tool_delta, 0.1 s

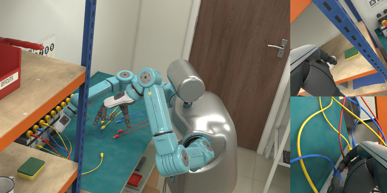R -304 1122 1617, -51 85 14, -25 2 -97, 5, tips 19 33 106, 19 60 108, 7 45 62. L -13 727 1176, 0 100 0, 100 0 9, 72, tips 15 12 123, 16 -105 124, 6 -44 74. Base. Camera 1938, 7 46 89, 99 -14 0

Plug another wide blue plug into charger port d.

R500499500501500499495t501516491i503484489m500500500 L500500500500500500501t500500500i500500500m500500500 B500500500
